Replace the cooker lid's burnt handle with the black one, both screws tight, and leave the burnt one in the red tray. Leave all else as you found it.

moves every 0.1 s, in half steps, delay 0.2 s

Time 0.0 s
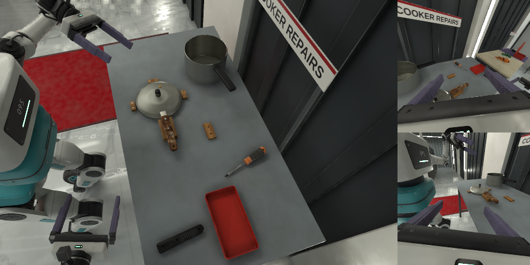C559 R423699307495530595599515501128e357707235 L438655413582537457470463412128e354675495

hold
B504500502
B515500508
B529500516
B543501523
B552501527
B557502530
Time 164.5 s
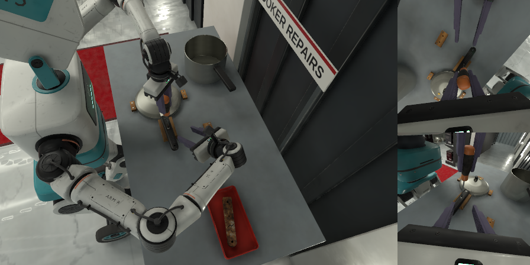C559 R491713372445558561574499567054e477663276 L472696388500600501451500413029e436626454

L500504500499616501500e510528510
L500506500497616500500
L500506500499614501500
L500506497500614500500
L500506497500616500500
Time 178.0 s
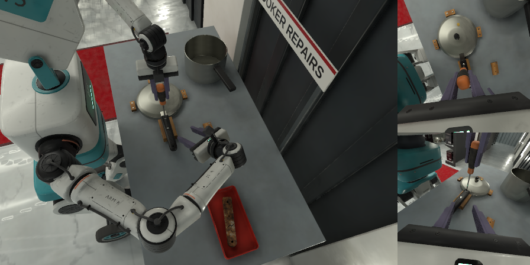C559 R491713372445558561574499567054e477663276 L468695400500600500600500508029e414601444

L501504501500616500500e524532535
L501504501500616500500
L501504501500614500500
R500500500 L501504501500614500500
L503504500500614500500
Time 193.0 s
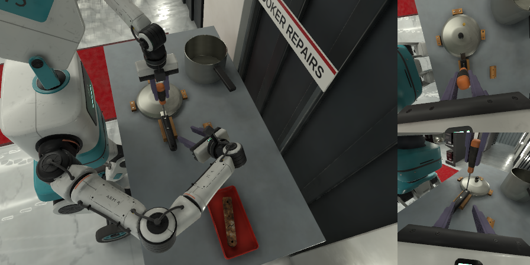C559 R491713372445557561574500568054e477663276 L468695400500600500595500532029e413600443

L500514500500508500500
L499512501500548500500
L500504500500590500500
L501504501499610501500
L501504501499614501500
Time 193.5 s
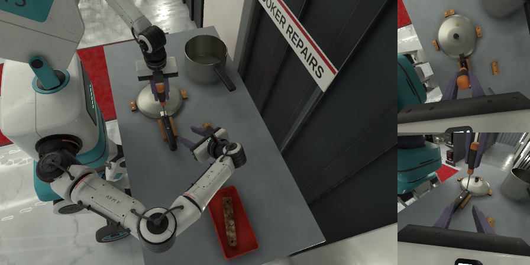C559 R491713372445558561574499567054e477663276 L468696400500600501600500508029e415601445

L501504501499614501500
L501504501500616500500e523532534
L501504501499616499500
L501504501499614499500
L503504500500614500500
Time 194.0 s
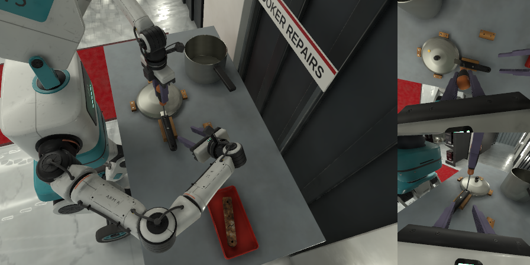C559 R491713372445558561574500567054e477663276 L468696400500600500554501416029e422610455

L503504500500616500500e521536521
L503504500497616500500
L503506500497614500500
L501506499499614499500e517532517
L501506499499616499500
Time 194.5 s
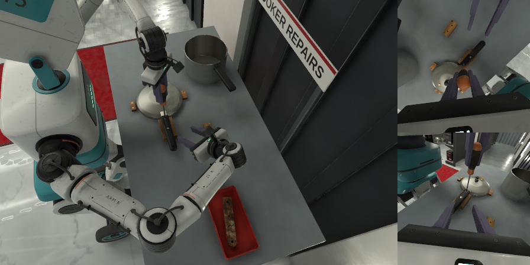C559 R491713372445558561574500567054e477663276 L468696400500600500452500412029e427619462

L501506499497616500500
L501506499499614501500e516534513
L501506499497614500500
L501506499497616500500
L501506499497616500500e511530509
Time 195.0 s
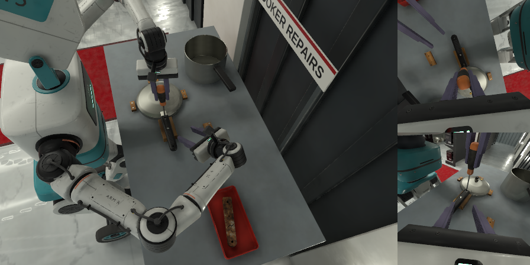C559 R491713372445558561574500567054e477663276 L468696400500600501400500501029e432628465

L501506499499614501500
L500506497499614501500
L499504499497608500500
L499494499497568500500
L500482500497516500500
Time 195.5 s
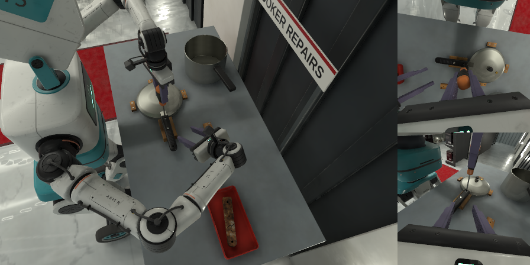C559 R491713372445558561574500567054e477663276 L468696400500600501453499588029e436635466

L501482499499454501500e492478497
L500492500500406500500e487468496
L500500500500386500500e487470496
L500500500500384500500
L500500500500384500500
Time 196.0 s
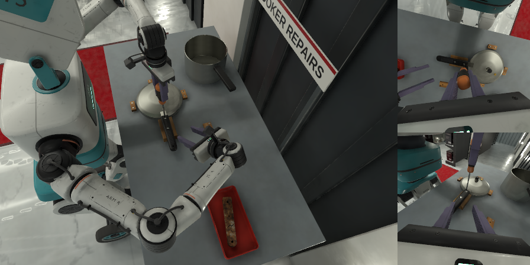C559 R491713372445557561574500567054e477663276 L468694400500600500430500572029e435634466

L500500500500382500500e483466491
L500498500500382500500
L500498500500382500500
L501500501500382500500
L501500501500382500500e480464486
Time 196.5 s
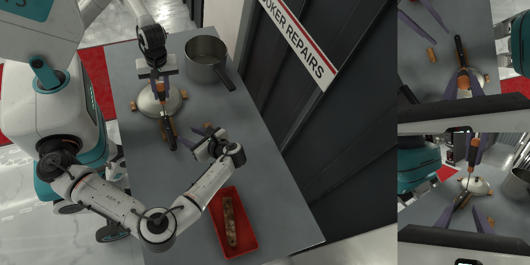C559 R491713372445557561574500567054e477663276 L468694400500600500405500469029e431625465

L500498500501382499500
L500498500501382499500
L500500500500384500500
L500500500500384500500e476464476
L499498501500382500500
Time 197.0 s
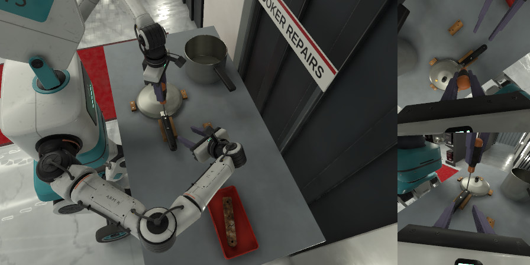C559 R491713372445557561574500568054e477663276 L468694400500600500487500401029e426616461

L499500501500382500500
L500504500500382500500
L499506499500382500500e476464459
L499504499500382500500
L500502500500386500500
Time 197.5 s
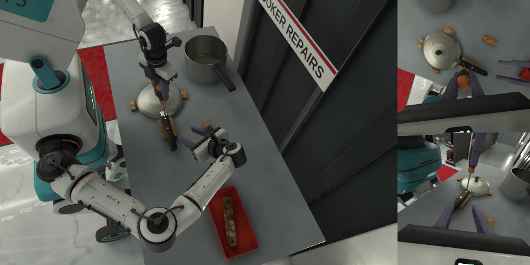C559 R491713372445557561574500568054e477663276 L468694400500600499584500445029e419607454

L500508500501404501500
L500514500501428501500
L500510500500460500500
L500506500500486500500
hold
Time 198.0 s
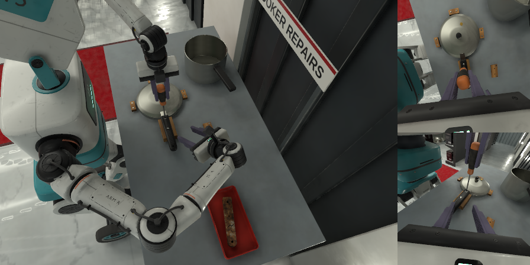C559 R491713372445557561574500568054e477663276 L468696400500600500596500529029e414600443

L500506500500502500500
hold
L500506500500510500500
L500506500500550500500
L499506501500592500500
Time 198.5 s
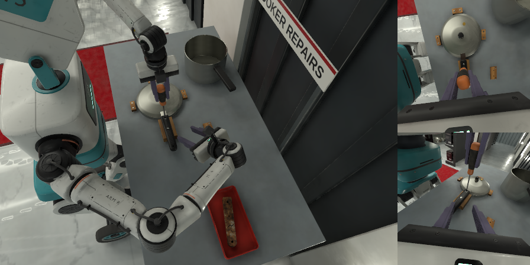C559 R491713372445558561574500568054e477663276 L468696400500600500595500532029e413600442

L499506501499612501500
L501506501499616501500
L501506501499618501500
L501506501499618501500e523534537
L501506501499616499500
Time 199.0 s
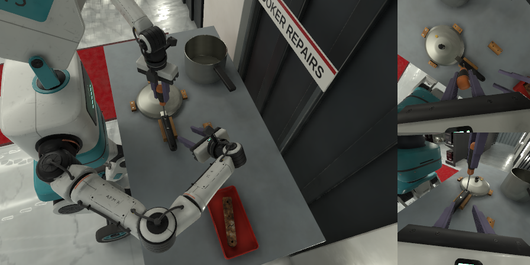C559 R491713372445558561574500567054e477663276 L468696400500600501585501447029e419605451

L501506501499616499500
L503506500499616501500
L503506500499616501500
L501506501497618500500e520536525
L501506501497618500500
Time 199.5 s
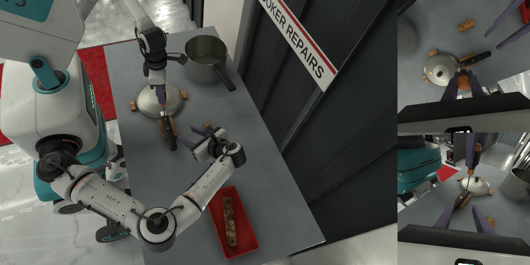C559 R491713372445558561574500567054e477663276 L468696400499600501494501400029e425615459

L503506500497616500500
L501506499497616500500
L501506499497616500500e516534516
L501506499497616500500
L501506499497616500500
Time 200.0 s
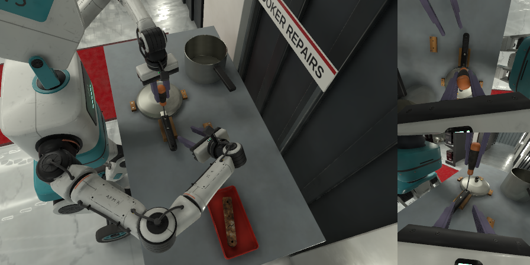C559 R491713372445558561574500567054e477663276 L468696400500600501409500459029e430624464

L501506499497616500500
L501506499497616500500e511532511
L501506499497616500500
L501506499499616501500
L501504499499608501500
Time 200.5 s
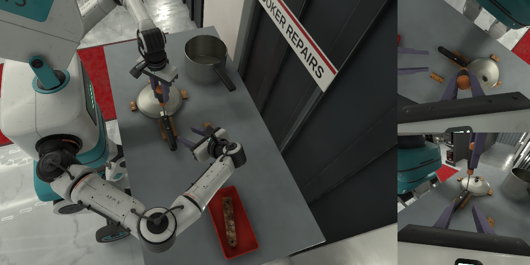C559 R491714372445558561574500567054e477663276 L468696400500600501421499561029e434632466

L500494500496568501500e501512507
L500484500496518501500
L500484500497456500500
L501492501500408500500
L501498501500388500500
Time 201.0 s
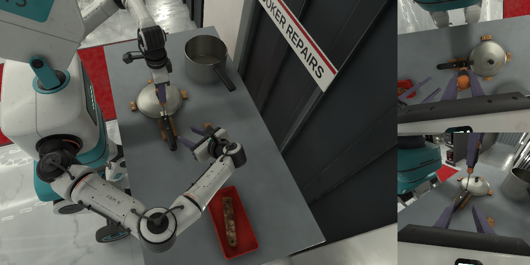C559 R491713372445557561574500568054e477663276 L468694399500600500464500593029e436636467

L500500500500382500500e486468494
L500500500500382500500
L500498500500382500500
L501500501500382500500e483468491
L501500501500382500500
